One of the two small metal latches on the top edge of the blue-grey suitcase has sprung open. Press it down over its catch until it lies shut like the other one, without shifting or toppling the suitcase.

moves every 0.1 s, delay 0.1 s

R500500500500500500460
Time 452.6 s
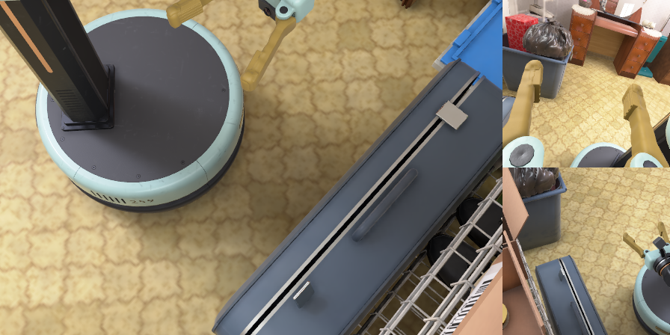C572 R488640332431507428428500569100e510588376

R501502498501499499460
R503505494502498498460
R507512488505495496500
R511519480508491494460
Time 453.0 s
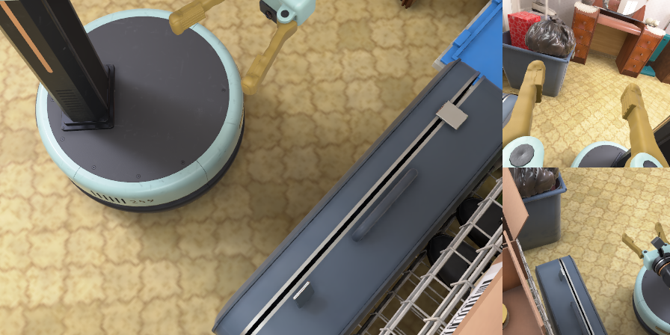C572 R489642329434512426426500567073e510588375

R513523476509488492460
R514524475510488491460
R515525476510488491460
R516525476510487491460
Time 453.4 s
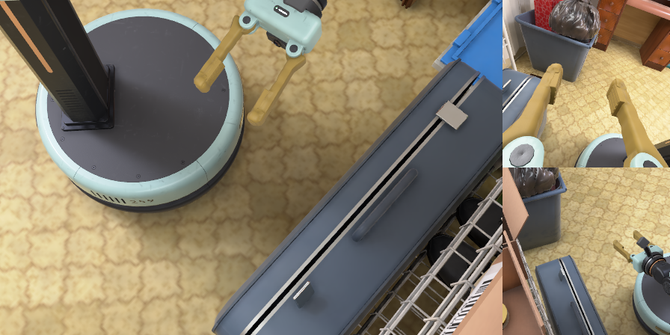C572 R495652319449529419416501554039e509587369

R515524476510487491462
R515524476511487491500
R515524476511487491500
R515524476510487491500
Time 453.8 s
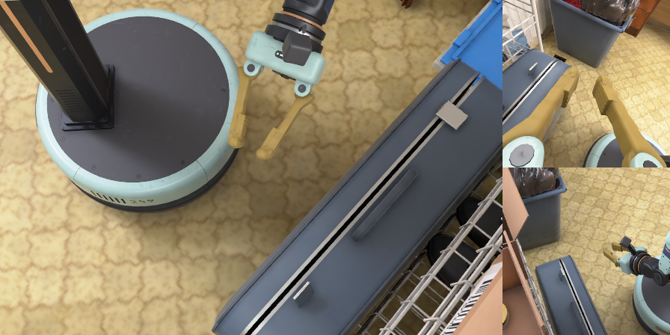C572 R501663308468547418408505538016e507586362

R515524476510488491500
R515524476510488491500
R516523476510487491500
R516523477510487491500
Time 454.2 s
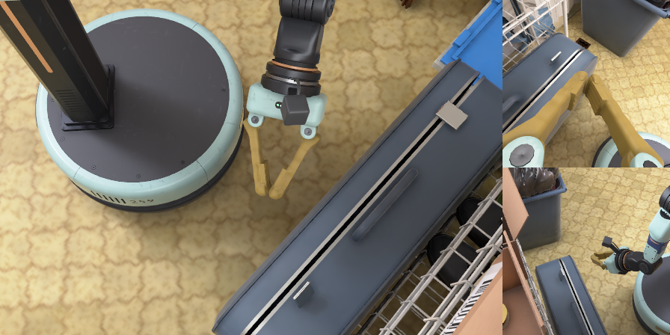C572 R508673298489561422404512523000e502588352

R516523477510487491500
R515524477510487491500
R512519481508490492500
R508512488506493495500
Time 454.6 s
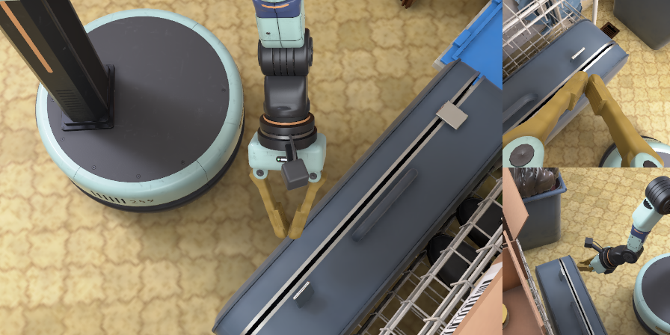C572 R514683288509571430403521510000e496593342

R505506494503496497500
hold
hold
R501500499
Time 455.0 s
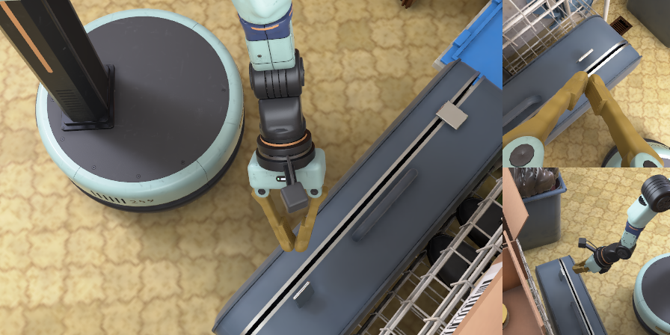C572 R515684287513573433403523507000e495594340

R502500493
R503501486
R505502477
R508504470
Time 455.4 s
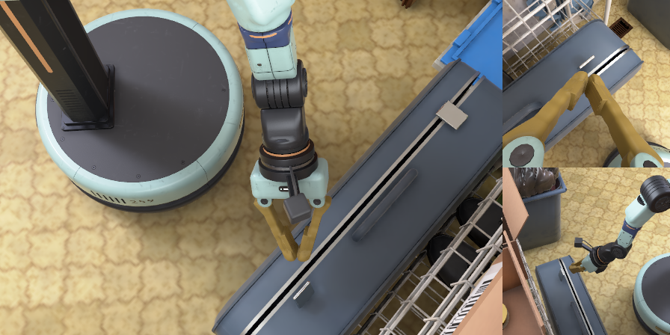C572 R516685281513573433403523507000e494597338

R508506469
R507507473
R507510482
R507513490500499500500
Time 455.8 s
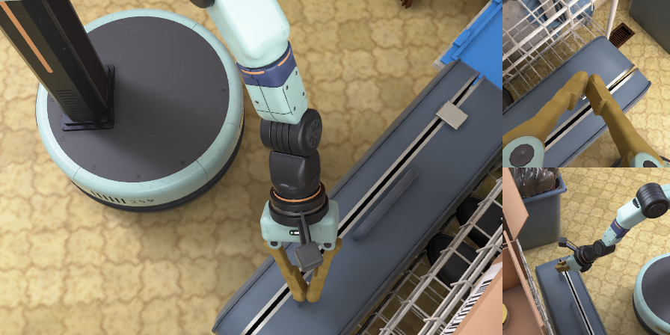C572 R519688270513573433403523507000e492607336

R504514497
R499513502
R494511506
R491511509
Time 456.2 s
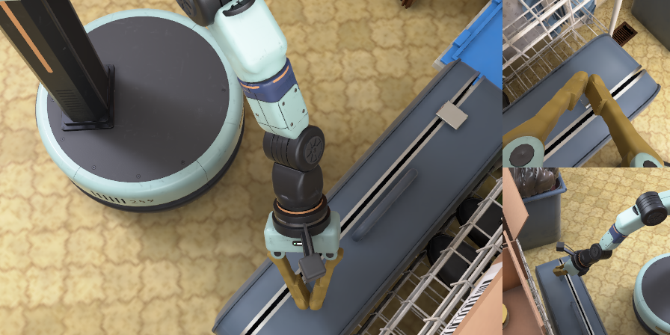C572 R519694270513573433403523506000e491612336

R491510508
R492511507
R494511506
R496511504
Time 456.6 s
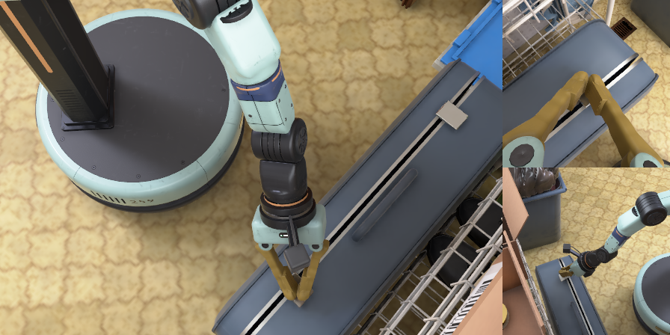C572 R516698273513573433403523506000e491613336

R498509502
R499506500
hold
hold
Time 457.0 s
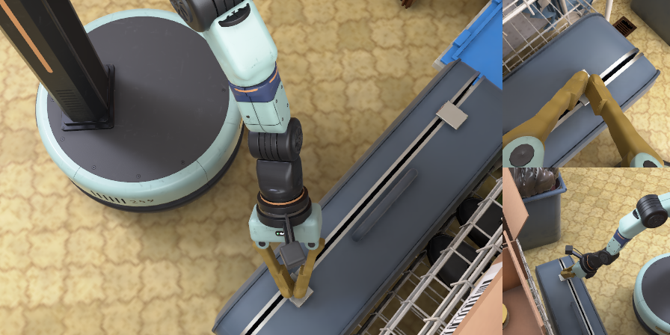C572 R515700274513572432403524506000e490615336

R499494502501500500540
R499482505501500500540
R498467511500500500540
R496459518500500500540
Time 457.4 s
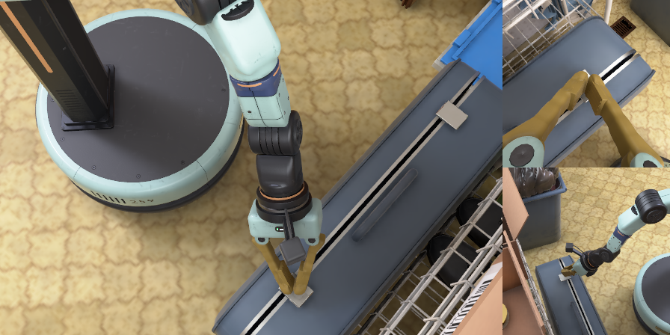C572 R515693276514573433403524506006e492605336

R495459525500500500540
R495464529500501500540
R495475525500501501540
R496485517500500501540
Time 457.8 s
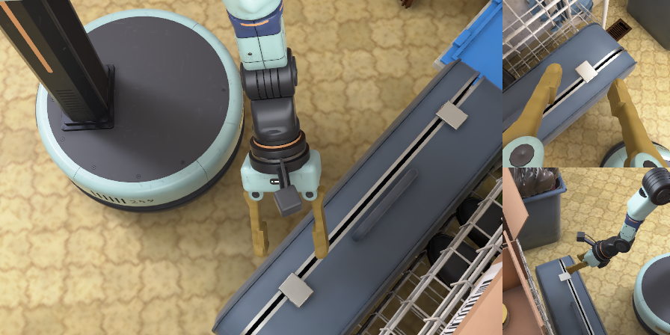C572 R513678287513573433403524506085e493587341

R498493509
hold
hold
hold
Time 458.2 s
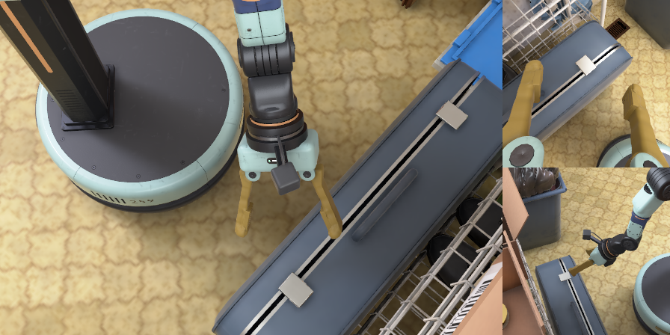C572 R512676289513573433403523506100e493585342

hold
hold
hold
hold
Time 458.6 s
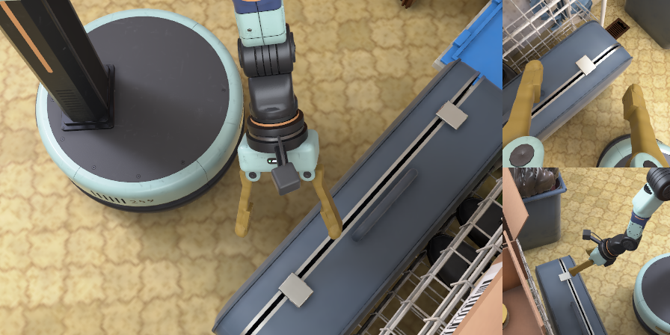C572 R512676289513573433403523506100e493585342

hold
hold
hold
hold
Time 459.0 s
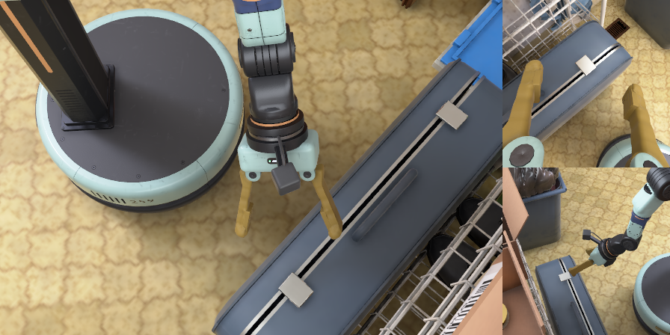C572 R512676289513573433403523506100e493585342

done
